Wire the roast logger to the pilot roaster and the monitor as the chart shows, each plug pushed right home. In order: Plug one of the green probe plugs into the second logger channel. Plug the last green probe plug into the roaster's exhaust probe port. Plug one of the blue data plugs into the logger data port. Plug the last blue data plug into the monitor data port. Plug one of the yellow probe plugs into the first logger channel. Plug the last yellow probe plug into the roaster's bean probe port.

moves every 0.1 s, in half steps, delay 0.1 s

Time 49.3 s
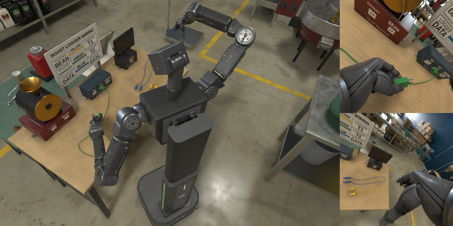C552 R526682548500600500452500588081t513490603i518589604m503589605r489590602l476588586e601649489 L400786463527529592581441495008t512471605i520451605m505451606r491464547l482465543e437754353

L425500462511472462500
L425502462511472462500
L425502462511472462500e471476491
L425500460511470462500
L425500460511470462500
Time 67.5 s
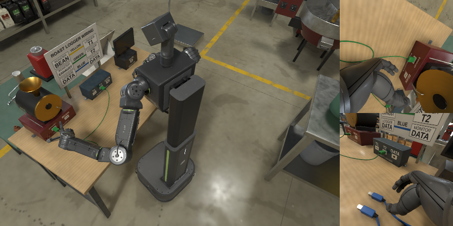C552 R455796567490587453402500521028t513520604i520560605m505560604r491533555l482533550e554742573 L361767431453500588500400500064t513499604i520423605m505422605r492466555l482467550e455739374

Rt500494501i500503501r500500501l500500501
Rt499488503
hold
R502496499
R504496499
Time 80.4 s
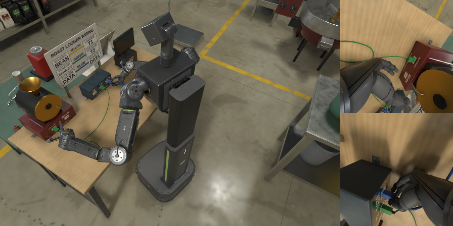C552 R405797557413507452507600503014t513526604i521553605m505553605r491536547l482535543e513754556 L360767431453500588500400500064t513499604i520423605m505422605r492466555l482467550e455740374

Ri500507500m500507500r500498503l500499503
Ri499506500m500506500r500498506l501498503
Rl501499504
hold
Rr500500502l500500503
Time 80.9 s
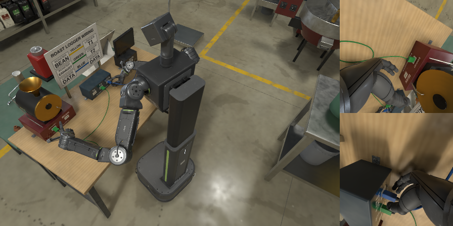C552 R405797557413507452507600503029t513519604i520560605m505560605r491534553l482533548e513754556 L360767431453500588500400500064t513499604i520423605m505422605r492466555l482467550e455740374

R506498501r500500502
R516498504
R527494506l500500501
R542486512
R555474517
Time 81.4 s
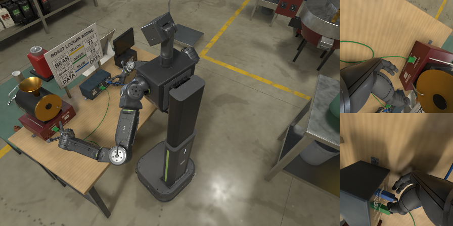C552 R408797558413507452507600503029t513518604i520560605m505560605r491534555l482533550e516755557 L360767431453500588500400500064t513499604i520423605m505422605r492466555l482467550e455740374

R565456520
R569442521503496503500t500497500i500504500m500504500
R575438522509492504500
R580444525518486504500t500497500i500503500
R588458529526480504500
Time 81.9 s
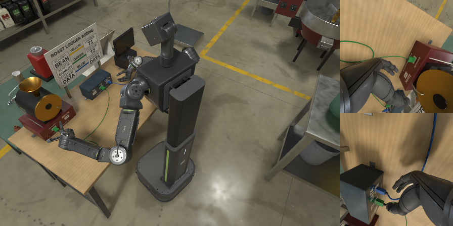C552 R423786562414509450506600508035t513516604i520564605m505564605r491534555l482533550e532753564 L360767431453500588500400500064t513499604i520423605m505422605r492466555l482467550e455740374

R591472532532476505500
R594482535535472506500
R596488535537470507500
R598492536539470507500e585462524
R598494536539470507500
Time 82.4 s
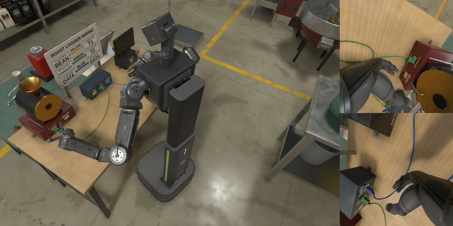C552 R442783569424520438498594534036t513515604i520564605m505564605r491534555l482533550e550747569 L360767431453500588500400500064t513499604i520423605m505422605r492466555l482467550e455740374

R596496535539472507500
R596496535539472507500
R597496533539472507500
R597496533539470507500
R597496533539470507500
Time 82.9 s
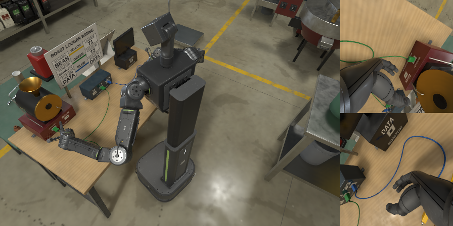C552 R463783576436536432484580558036t513515604i520564605m505564605r491534555l482533550e567738571 L361767431453500588500400500064t513499604i520423605m505422605r492466555l482467550e455740374

R597496533539472507500
R597496533538472505500
R595496533540472505500
R595496531540472505500
R595496531539472507500
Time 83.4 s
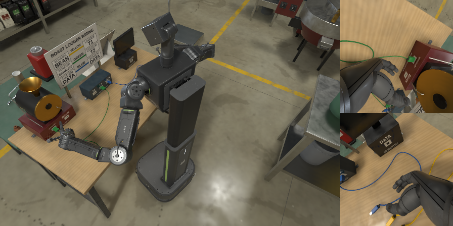C552 R483782584448553433467560573036t513515604i520564605m505564605r491534555l482533550e582725570 L361767431453500588500400500064t513499604i520423605m505422605r492466555l482467550e455740374

R595496531537472507500
R597498531538472505500
R597498531540470505500
R596498529540470505500
R595498531539470507500
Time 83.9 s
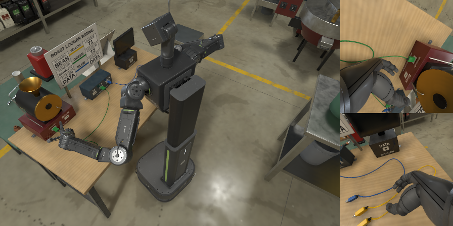C552 R504782590458569441449536578036t513515604i520564605m505564605r491534555l482533550e591705569 L361767431453500588500400500064t513499604i520423605m505422605r492466555l482467550e455740374

R595498531539472507500
R597498533540472505500
R595496533540474505500
R586496529536476504500
R574498524532478505500
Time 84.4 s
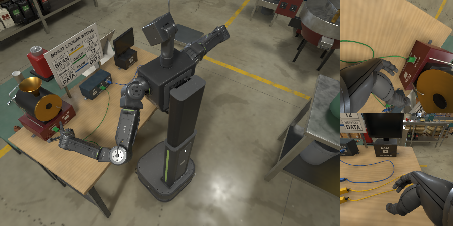C552 R524782598465582455433512573036t513515604i520564605m505564605r491534555l482533550e595692566 L361767431453500588500400500064t513499604i520423605m505422605r492466555l482467550e455740374

R562498517526482504500
R549502512519486505500
R530502505512490503500
R516502504
hold
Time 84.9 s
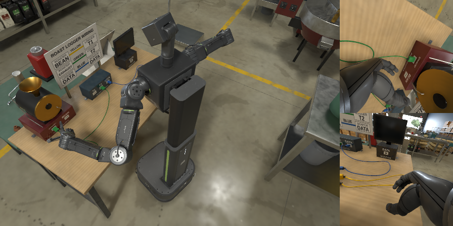C552 R533783601467587463426500567036t513515604i520564605m505564605r491534555l482533550e600695561 L361767431453500588500400500064t513499604i520423605m505422605r492466555l482467550e455740374

hold
hold
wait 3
R496500499
hold
hold
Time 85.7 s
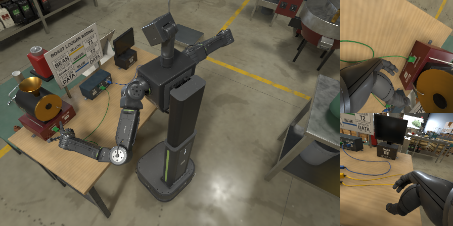C552 R533783601467587463426500567036t513515604i520564605m505564605r491534555l482533550e600695561 L361767431453500588500400500064t513499604i520423605m505422605r492466555l482467550e455740374

hold
hold
B499502505
B497505516
B494509532
B490514546
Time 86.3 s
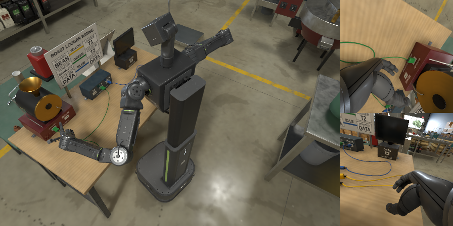C552 R529783600468587462424500565036t513515604i520564605m505564605r491534555l482533550e595695562 L362767426450500587500400501064t513499604i520423605m505422605r492466555l482467550e458740369

R499496494 B487518559
B485520568
B484522574
B483523577
B483522576
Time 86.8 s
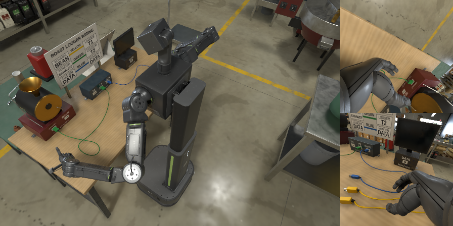C552 R496783587478587456411500546036t513515604i520564605m505564605r491534555l482533550e567695566 L372767379432500573500400500064t513499604i520423605m505422605r492466555l482467550e481740346

B484520572
B486519564
B489516554
B492512541
B495508526
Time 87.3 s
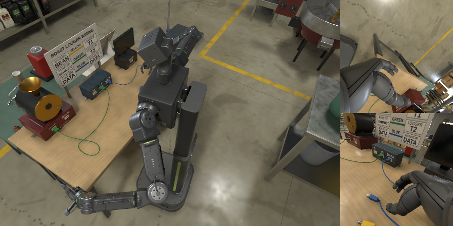C552 R467782567488587452403500524036t513515604i520564605m505564605r491534555l482533550e543695563 L394767336417500556500400500064t513499604i520423605m505422605r492466555l482467550e505740330

hold
hold
hold
hold
hold
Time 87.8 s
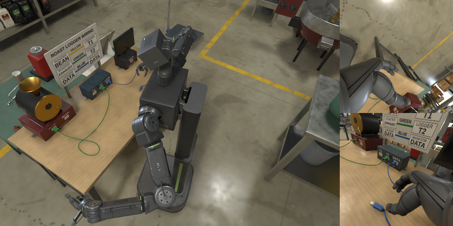C552 R463783565490587452402500521036t513515604i520564605m505564605r491534555l482533550e541695563 L397767332415500553500400500064t513499604i520423605m505422605r492466555l482467550e507740329

hold
R500500498503502497500
R500502498508506494500
R502504499513512487500
R502504499520516484500
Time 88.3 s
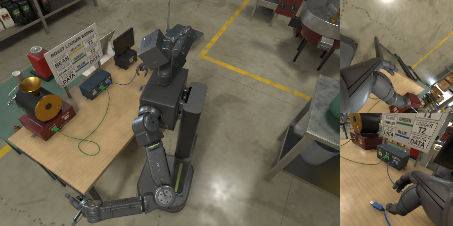C552 R463783564491588454403502523036t513515604i520564605m505564605r491534555l482533550e541694563 L397767332415500553500400500064t513499604i520423605m505422605r492466555l482467550e507740329

R500502498520516484500
R499500498519514488500
R503500503519514490500
R502500500516514492500
R502498500515512495500e414424506
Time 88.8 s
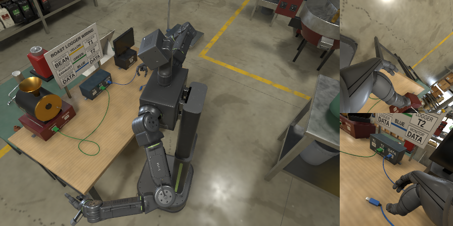C552 R464784565496595468407507535036t513515604i520564605m505564605r491534555l482533550e536685563 L397767332415500553500400500064t513499604i520423605m505422605r492466555l482467550e507740329

R496500491514510501500
R495502486513508505500
R497508485514506510500e418466499
R504512493513504515500e467498502
R506516499507500522500e513526507
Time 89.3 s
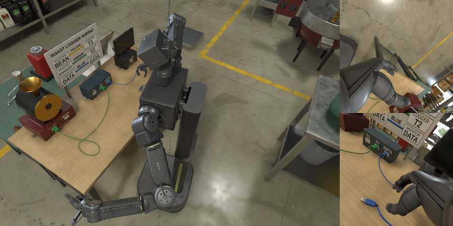C552 R463784564492597479409501542036t513515604i520564605m505564605r491534555l482533550e518674564 L397767332415500553500400500064t513499604i520423605m505422605r492466555l482467550e507740329

R508522502494492523500e545552511
R506528501485484521500
R503534503476478513500
R503536505472476504500
R503536507470476495500
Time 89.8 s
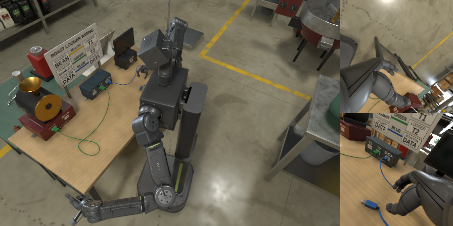C552 R463789564480593471406490534036t513515604i520564605m505564605r491534555l482533550e525686566 L397767332415500553500400500064t513499604i520423605m505422605r492466555l482467550e507740329

R503532505471478491500
R502524500477482492500
R502516500485488494500
hold
hold
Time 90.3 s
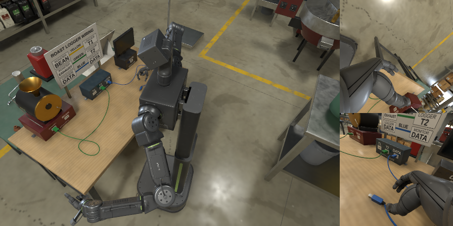C552 R464795565489588453402499522036t513515604i520564605m505564605r491534555l482533550e520692567 L397767332415500553500400500064t513499604i520423605m505422605r492466555l482467550e507740329

hold
hold
R502500499500504500500t500502500m500499500
R504502501500506500500t500508499i500496500m500496499
R504504501500508500500t500502500i500498500m500498500
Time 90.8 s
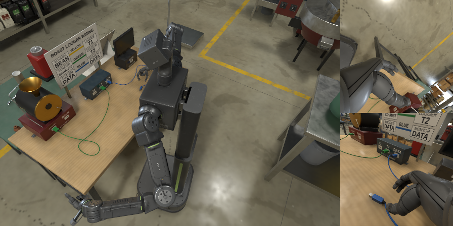C552 R464795565489587453403500523033t513517604i520563605m505563605r491534555l482533550e520692567 L397767332415500553500400500064t513499604i520423605m505422605r492466555l482467550e507740329

R506504501500508500500t500506499i500497499m500496499
R504504501t500498500i500499500m500500501
R502502500500504500500
Rt500497501i500501501
hold
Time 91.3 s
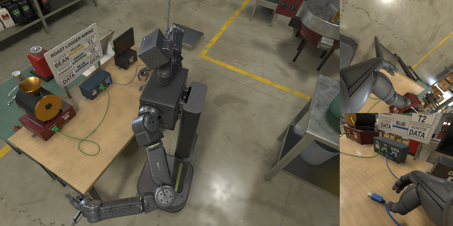C552 R464796565487587453404500527030t513518604i520561605m505561606r491534555l482533550e522693567 L397767332415500553500400500064t513499604i520423605m505422605r492466555l482467550e507740329

Rm500500499
hold
R501500496
R500506492
R497514485
R495524476
R492528471
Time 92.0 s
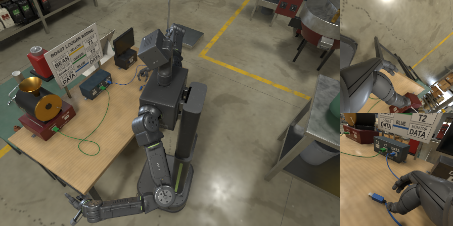C552 R464797563487588453404500527031t513518605i520561606m505561605r491534555l482533550e523695567 L397767332415500553500400500064t513499604i520423605m505422605r492466555l482467550e507740329

R494528474e537548492
R501524480e561558486
R498524483e575572477
R496524483e561570477
R492526482
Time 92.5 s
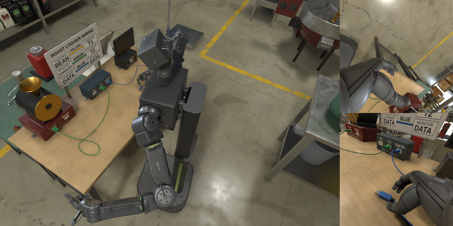C552 R463803558487587453404500527031t513518605i520561606m505561605r491534555l482533550e535708564 L397767332415500553500400500064t513499604i520423605m505422605r492466555l482467550e507740329

R494522484
R495514488
hold
hold
Rm500501501
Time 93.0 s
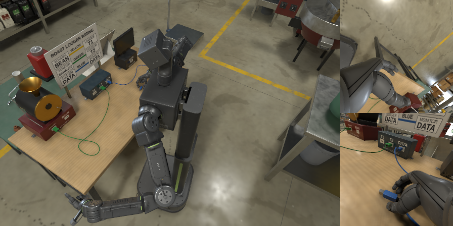C552 R462806556487588453404500527031t513518605i520561606m505561604r491534555l482533550e536712563 L397767332415500553500400500064t513499604i520423605m505422605r492466555l482467550e507740329

Rt500504500i500496500m500498501
Rt500505500i500494500m500497501
Rt500505500i500494500m500496501
Rt500505500i500494500m500496501
R502502499t500504500i500494500m500495500
Rt500504500i500494500m500495500
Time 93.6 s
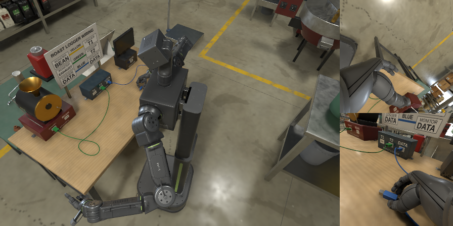C552 R461806556487588454404500527019t513524605i520554606m506558605r491534555l482533550e536712563 L397767332415500553500400500064t513499604i520423605m505422605r492466555l482467550e507740329

Rt500504500i500493500m500494500
Rt500505500i500493500
Rt499500500i500498499m499495500
Rm499494500
hold
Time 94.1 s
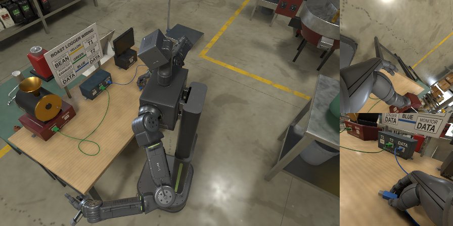C552 R461806556487588454404500527012t513525605i521549606m506552605r491534555l482533550e536712563 L397767332415500553500400500064t513499604i520423605m505422605r492466555l482467550e507740329

Rt500501499m500495500
Rt501508498i499497499m500498499
Rt501515496i499493498m500496498r500500498l501500498
Rt502521493i498490497m499493496
Rt502520493i498490496m499491496r500500498
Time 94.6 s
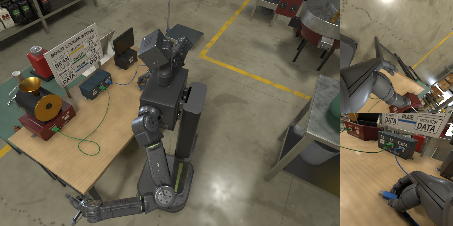C552 R461806556487588454404500527010t512527605i520549605m506550605r491534554l482533549e536712563 L397767332415500553500400500064t513499604i520423605m505422605r492466555l482467550e507740329

Ri498489496r500500498l501500498e491492504
Rr500500498
Rm499491496r500500498l501500498e482486508
Rr500500498l500500498
Re484488506
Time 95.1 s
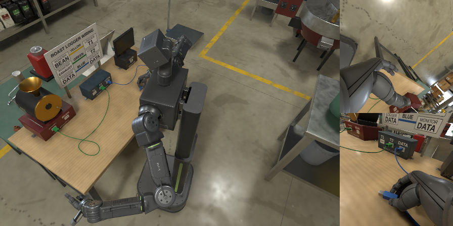C552 R461806556487587453404500527009t512527605i521548605m505549605r491534551l483533546e534711564 L397767332415500553500400500064t513499604i520423605m505422605r492466555l482467550e507740329

R504496501i497490496r500500498l500500498
R504484501
R502464500498502500500
R501442502496504499500t502514495i499492497m500494497r500501498l500501499
R501426506491508496500
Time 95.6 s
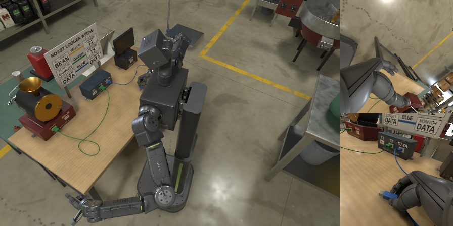C552 R462803556487587453404500528009t512527605i520548606m505549605r492534549l482533544e531704565 L397767332415500553500400500064t513499604i520423605m505422605r492466555l482467550e507740329

R502418511483514494500t502515495e476408505
R500422516476522490500t502517495i498491497m500493497r500501499l500501499
R501434521468526488500t502519493i497491496m499492496
R503456523464530485500t503520493i497490496r500501499
R502474525462530487500t502517495i498491497m499493497r500501499l500501500
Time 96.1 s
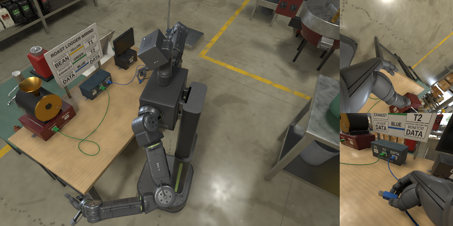C552 R461787559485580442409511539009t512527605i520548605m505549605r492535547l482535543e526687566 L397767332415500553500400500064t513499604i520423605m505422605r492466555l482467550e507740329

R502490525464530487500t502514496i499492498m500494498
R503498523464530487500i499492497
R503500523464530485500
R503498523464532485500
R501494523464532485500
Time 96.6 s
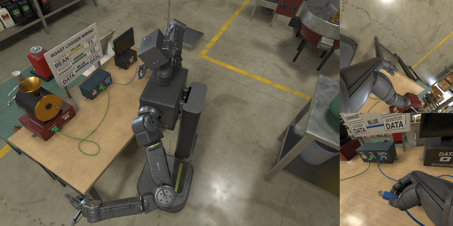C552 R462785564477564427421532553009t512527605i520548606m505550605r492536547l481535543e521686566 L397767332415500553500400500064t513499604i520423605m505422605r492466555l482467550e507740329

R501492521466530488500
R502490517472524489500
R503492513480518491500
R502494509487512495500
R501496504
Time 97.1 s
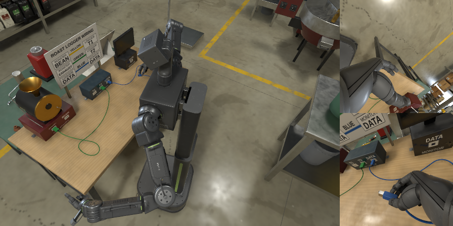C552 R461783567468550420435550557009t512527605i520548605m505550605r492536547l481535543e518686567 L397767332415500553500400500064t513499604i520423605m505422605r492466555l482467550e507740329

hold
hold
hold
B500499500
B503490500
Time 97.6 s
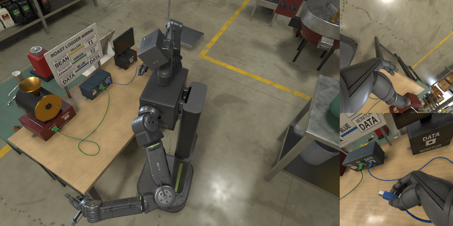C552 R461783568467549419437552558009t512527605i520548605m505550605r492536547l481535543e518686567 L397767332415500553500400500064t513499604i520423605m505422605r492466555l482467550e507740329

B508475500
B513460501
Rt503514495 B516452501
B516451501
B513458500
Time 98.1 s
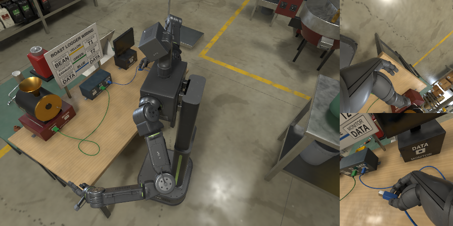C552 R461783588467549419437552557009t512527605i520548605m505550605r492536547l481535543e517686587 L397767353415500553500400501064t513499604i520423605m505422605r492466555l482467550e507740349

B509472500
hold
hold
hold
hold
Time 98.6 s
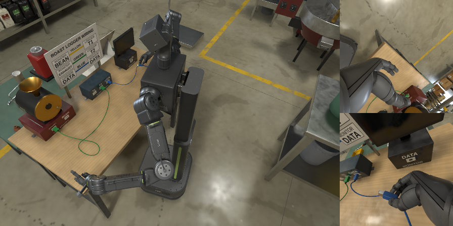C552 R460782594467549420436551558009t513527605i520548605m505549605r492536547l481535543e516685594 L396768358415500553500400500064t513499604i520423605m505422605r492466555l482467550e506740356

hold
hold
hold
hold
hold
